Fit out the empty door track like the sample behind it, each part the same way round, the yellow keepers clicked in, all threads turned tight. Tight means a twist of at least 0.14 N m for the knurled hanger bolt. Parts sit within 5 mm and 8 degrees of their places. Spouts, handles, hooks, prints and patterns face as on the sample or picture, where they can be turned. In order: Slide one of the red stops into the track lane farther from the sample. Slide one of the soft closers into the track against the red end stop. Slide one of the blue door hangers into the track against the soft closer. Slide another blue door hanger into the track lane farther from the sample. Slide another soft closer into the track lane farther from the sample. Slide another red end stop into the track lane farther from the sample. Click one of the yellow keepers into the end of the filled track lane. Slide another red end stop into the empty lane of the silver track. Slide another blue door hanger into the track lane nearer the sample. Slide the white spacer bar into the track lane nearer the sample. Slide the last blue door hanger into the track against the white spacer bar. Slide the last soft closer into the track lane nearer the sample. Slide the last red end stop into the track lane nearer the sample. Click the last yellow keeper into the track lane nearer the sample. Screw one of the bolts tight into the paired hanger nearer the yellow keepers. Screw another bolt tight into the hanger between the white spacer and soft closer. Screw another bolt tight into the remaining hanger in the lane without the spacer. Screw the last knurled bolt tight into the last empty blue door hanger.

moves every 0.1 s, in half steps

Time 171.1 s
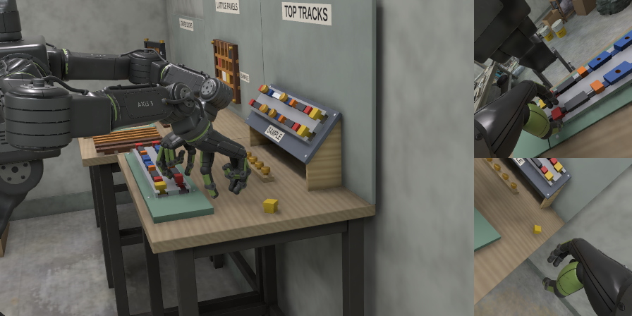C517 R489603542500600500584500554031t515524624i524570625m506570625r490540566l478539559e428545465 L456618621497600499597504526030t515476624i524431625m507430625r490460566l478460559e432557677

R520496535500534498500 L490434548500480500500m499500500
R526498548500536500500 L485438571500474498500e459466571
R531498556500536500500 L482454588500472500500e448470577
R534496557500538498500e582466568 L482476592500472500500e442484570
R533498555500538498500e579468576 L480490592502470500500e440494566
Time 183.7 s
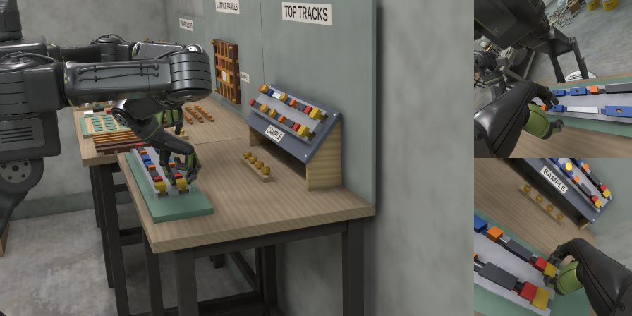C517 R458619614503600501596497529022t515529624i523566625m507566625r490540560l479539555e474546547 L447603669499600500566501575030t515476624i524431625m506430625r490460566l479461560e399549712

hold
Rr500501498l500501498
Rt501514496i500493498m499492497
Rt500505499i500498499m500497499r499500500l501500500
Rt500499500i500501500m500501500r500499501l500499501
Rt500497500i499503500m500503500
Rt500495500i499505500m500505500
R498498498t500494500i500505500m500505500r500500502l500500503
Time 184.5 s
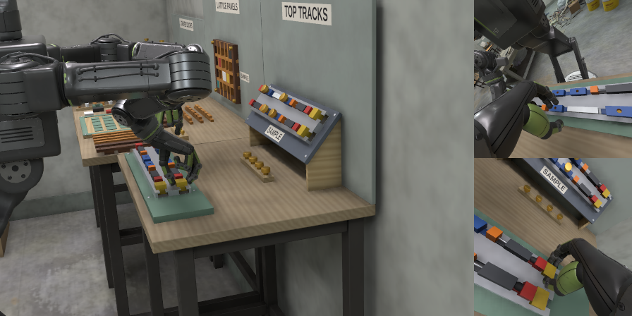C517 R458619614503600501596497529029t515526624i523569625m507569625r490540559l478539554e474546547 L447603669499600500566501575030t515476624i524431625m506430625r490460566l479461560e399549712

Rt500496500i501502500m500503500
Rr500501504l500500503
Rr500501504l500500503
hold
Rl501500502
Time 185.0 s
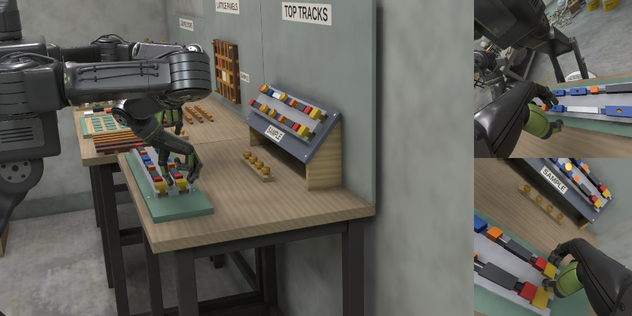C517 R458619614503600501596497529035t515522624i524571625m507572625r490541564l478539559e474546547 L447603669499600500566501575030t515476624i524431625m506430625r490460566l479461560e399549712

Rr500500502
hold
R500494498 L498498498
R500474498 L495498507500494500500
R497450496 L491498522500488500500
R497424496e498450488 L482496550500480500500
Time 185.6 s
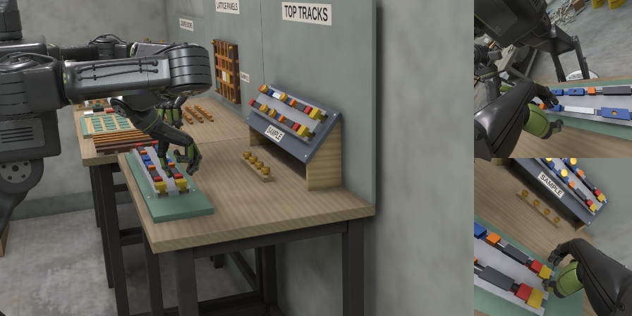C517 R458612614503600501596497529035t515522624i524571625m507572625r491541566l479539559e474543546 L446603673499600499561501579030t515476624i524431625m506430625r490460566l479461560e397549713

R498406498e497436482 L474496575500474500500
R498400500e495438481 L471498586500472500500
R498406498e493444481 L473498581500474500500
R499428496e492458487 L481498556502480500500
R501456496500500502500e494476489 L488498528502486500500
